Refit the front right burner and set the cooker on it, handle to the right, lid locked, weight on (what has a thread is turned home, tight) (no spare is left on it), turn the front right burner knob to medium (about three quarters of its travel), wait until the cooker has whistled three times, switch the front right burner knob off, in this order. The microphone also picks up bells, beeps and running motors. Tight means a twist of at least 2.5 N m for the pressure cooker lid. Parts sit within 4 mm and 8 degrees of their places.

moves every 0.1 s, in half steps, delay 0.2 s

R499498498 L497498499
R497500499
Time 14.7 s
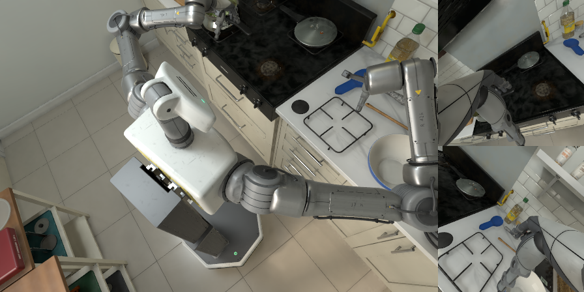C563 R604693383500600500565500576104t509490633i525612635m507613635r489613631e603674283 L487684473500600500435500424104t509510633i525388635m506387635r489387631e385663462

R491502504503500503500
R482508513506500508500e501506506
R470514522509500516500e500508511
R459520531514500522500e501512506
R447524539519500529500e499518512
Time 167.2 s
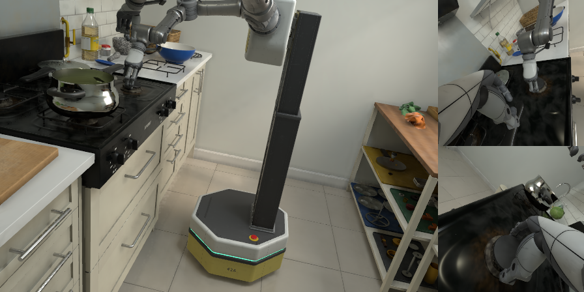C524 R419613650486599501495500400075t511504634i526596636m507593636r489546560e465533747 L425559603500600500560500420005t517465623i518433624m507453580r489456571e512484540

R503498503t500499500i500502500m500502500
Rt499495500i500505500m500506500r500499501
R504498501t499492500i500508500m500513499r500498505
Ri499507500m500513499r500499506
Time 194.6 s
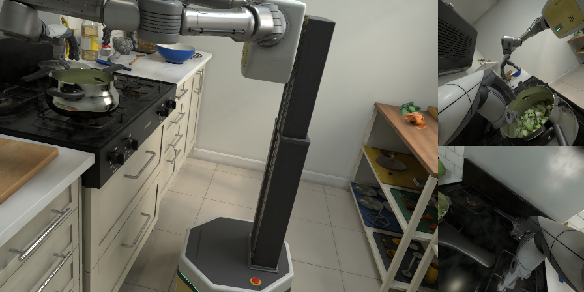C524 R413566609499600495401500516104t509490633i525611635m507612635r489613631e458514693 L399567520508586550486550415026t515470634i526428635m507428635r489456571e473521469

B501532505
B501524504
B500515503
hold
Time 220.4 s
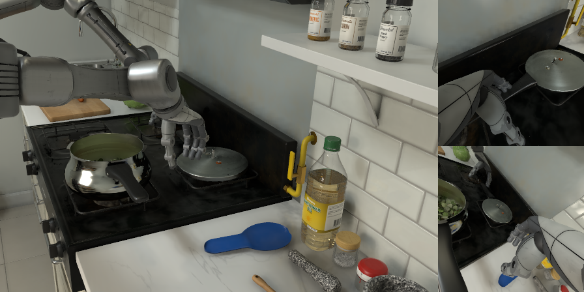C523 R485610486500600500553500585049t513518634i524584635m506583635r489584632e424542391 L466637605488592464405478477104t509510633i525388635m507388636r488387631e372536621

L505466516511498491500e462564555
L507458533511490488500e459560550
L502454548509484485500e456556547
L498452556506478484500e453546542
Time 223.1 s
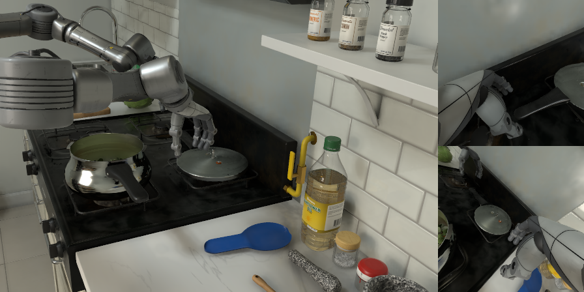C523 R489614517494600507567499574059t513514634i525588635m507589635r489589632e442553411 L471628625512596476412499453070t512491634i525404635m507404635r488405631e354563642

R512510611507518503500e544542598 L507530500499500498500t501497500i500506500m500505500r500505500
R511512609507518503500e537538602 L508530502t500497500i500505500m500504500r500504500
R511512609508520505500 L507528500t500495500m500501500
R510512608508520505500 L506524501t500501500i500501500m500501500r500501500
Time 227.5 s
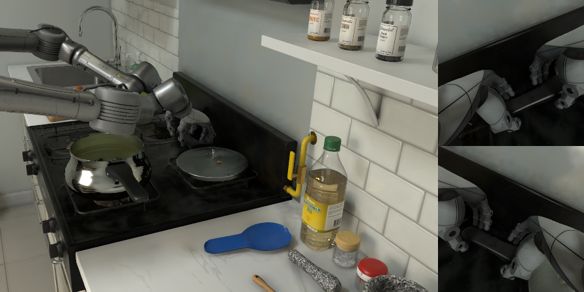C523 R486648602488597521588500548055t513516634i524587635m506587635r489588632e446585493 L475648622513596475412500453048t513482634i524417635m506417635r489416631e360577636

Rt501504500i500495500m500495500r500495500 Lt501496500i500505500m500505500r500504500
Rr500495500 Li500505500m500505500r500504500
Rt501504500i500496500m500496500r500494500 Lt501497500i500505500m500501500r500504500
Rt500499500i500496500m500496500r500494500 Lt501497500i500505500m500499500r500504500
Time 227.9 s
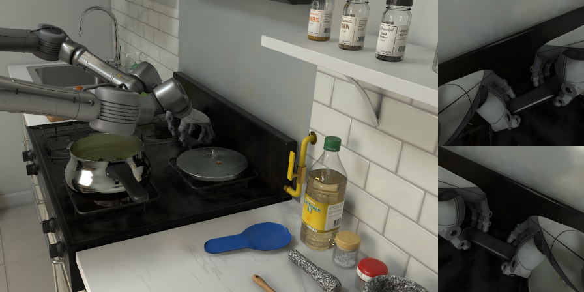C523 R486648602488597521588500548044t514521634i524580635m506581635r489581632e446585493 L475648622513596475412500453037t514476634i524424635m506423636r489422631e360577636

Ri500496500m500496500r500499500 Lt501496500i500505500r500504500
Ri500496500m500495500r500500499 Li500499500r500504500
Ri500496500m500501500 Lt500495499i500503499m500503499r500504500
Rt501507499i500498500m500499500r500498499 Lt500494499i500504499
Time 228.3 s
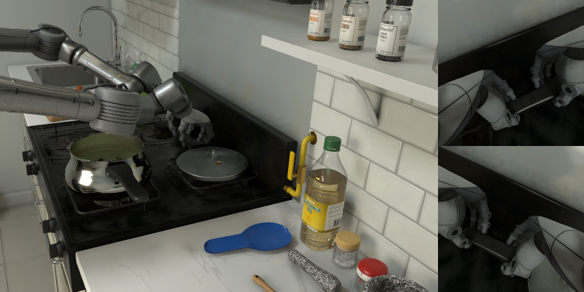C523 R486648602488597521588500548042t513519634i524576635m506577635r489579632e446585493 L475648622513596475412500453033t515474634i525428636m506422636r489427631e360577636

Rt502526494i499489497m500494498r500497500 Lt500492498i500505499m500503499r500501500
Rt504541486i498480493m500488496r500495499 Lt500492498i500505499m500502500
Rt505546482i498475491m500486495r500493499 Lt500492499r500502500
Rt505545482i498474491m499485495 Lt500493499
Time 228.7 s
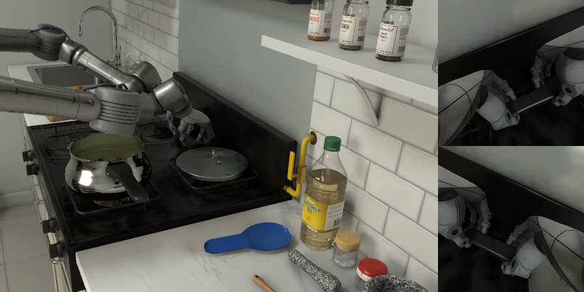C523 R486648602488597521588500548037t514522634i524575635m507577635r489578631e446585493 L475648622513596475412500453030t515473634i525429635m506425635r489428631e360577636

Rt505545483 Lt500493499i499505499m500502500
Rt505545482r500492498 Lt500492498r500503499
Rt505545482 Lt501491498
Rt505545482
Rt505545482
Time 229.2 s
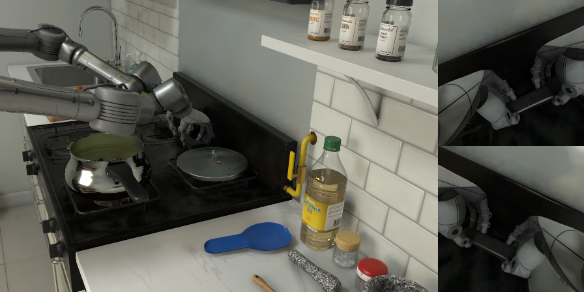C523 R486648602488597521588500548037t514522634i525574635m506576635r489578631e446585493 L475648622513596475412500453029t515473634i525429635m506426635r489428631e360577636

Rt505545482
R498494497t505545482 L498496497
R498490497t505545482 L498494497
R499486498t505545482 L499490498
R497482499t505545482 L496488498
R496478498t505545482 L495486496
R496478498t505545482 L496488498t500491498m500502499e508490495
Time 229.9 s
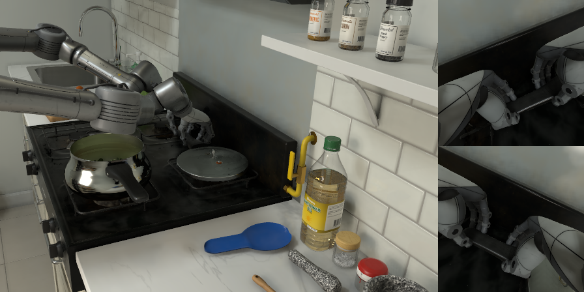C523 R486647602488597521588501547037t514522634i525574635m506576635r489578631e446585493 L476646622513596475412500453029t515473634i525430635m506426635r489428631e359576637

R498480497t504545482 L498494497t500491498
Rt504545482 Lt500491498r500502500
Rt504545482 L496502498t501489498i500505499
Rt504545482 Lt501488498m500502500
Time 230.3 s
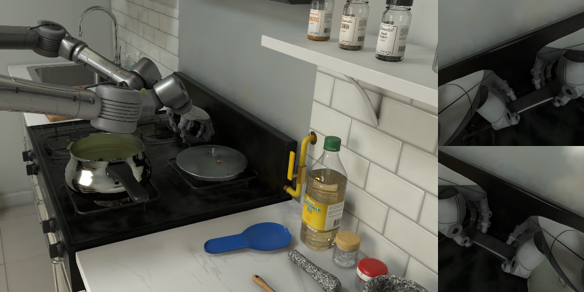C523 R486645602488597521588501547037t514522634i525574635m506576635r489578631e446584492 L476645622513596475412500453029t515473634i525430635m507426635r489429631e360574637

Rt504545482 Lt501487497i499506498r500503499
Rt504545482 Lt501487497m500503499
Rt504545482 Lt501488497i499506499
Rt504545482 Lt501488497
R498488497t504545482 L495500496t501487497
R495464496t504545482 L494478494t501487497
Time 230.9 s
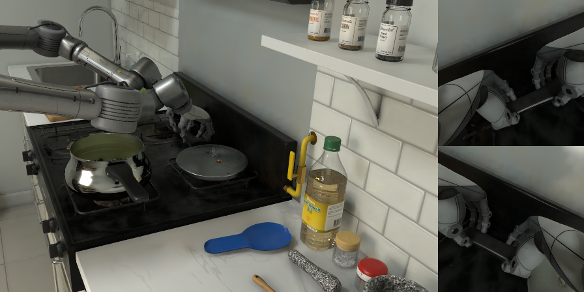C523 R486645602488597521588500547037t514522634i525574635m506576635r489578631e446584492 L476644622513596475412500453028t515473634i525430635m507426635r488429631e360574637

R492436495499502498500t504545482 L492450495t501487497
R488418493t504545482m500486495 L490434495500502500500t501487497
R487408491500504500500t504545482e508454495 L487428491500504500500t501487497
R486408490500506500500t504545482e509450499 L487428491501504502500t501487497
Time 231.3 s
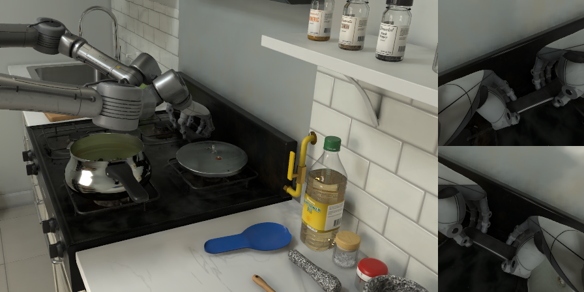C523 R485636602489597521588500547037t514522634i525574635m506576635r489578631e448579490 L475635622514596475411500454028t515473634i525430635m507426635r488429631e358568639

R484414486500506500500t504545482e508452495 L486432490501506502500t501487497
R475426483500510500500t504545482e506466494 L482440487501512502500t501487497e496458500
R467430478500516500500t504545482e505468492 L478446483501516502500t501487497e492460503
R460438471500520500500t504545482e505472490 L474454478500520500500t501487497
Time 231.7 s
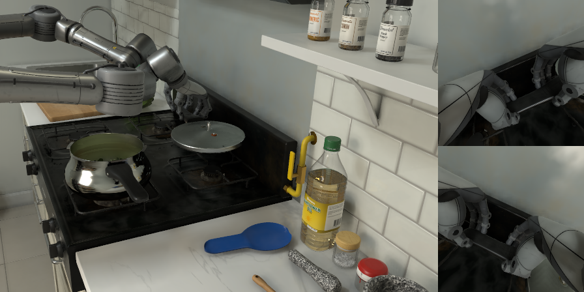C523 R482621600490597522590500543037t514522634i525574635m506576635r489578631e450570487 L473621621513596475410501457028t515473634i525430635m507426635r488429631e355558641

R455450467500522500500t504545482e505478492 L472464475500524500500t501487497
R456462464498526501500t504545482e502484492 L474476471501526502500t501487497
R457470463498528501500t504545482e502486499 L478484469501526502500t501487497
R459478462498528501500t503545482e501490497 L481494467499528503500t501488497
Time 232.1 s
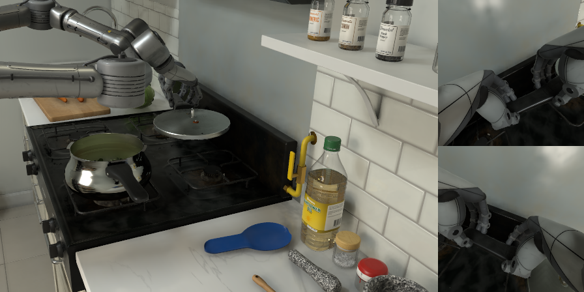C523 R474611594494597524596499528037t514522634i525574635m506576635r489577631e451566484 L468611616509596474404501472028t515473634i525430635m507426635r488429631e351551643

R460486459498528501500t503545482e500496500 L484500463499530503500t501487497
R462490455500530500500t503545482e501502497 L485504458500532500500t501487497
R460496452500532500500t503545482e500506500 L484510453500532500500t501487497
R460498449498532501500t503545482e500506500 L484512449501532502500t501487497
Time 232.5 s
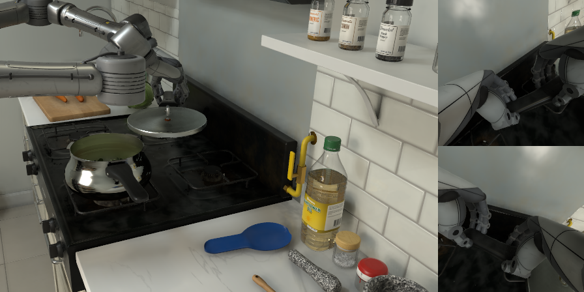C523 R465609585500597525600499504037t514522634i525574635m506576635r489577631e452565483 L464609608502596472400501496028t515473634i525430635m507426635r488429631e351550643

R460494449498532501500t503545482e500498500 L485510448501532502500t501488497
R460496445498530501500t503545482e502484499 L484512441501532502500t501488497
R460496445498530501500t503545482e502456496 L484510441500530500500t501488497
R464500452498526501500t503545482e500454500 L483514447500524500500t501487497e515512490
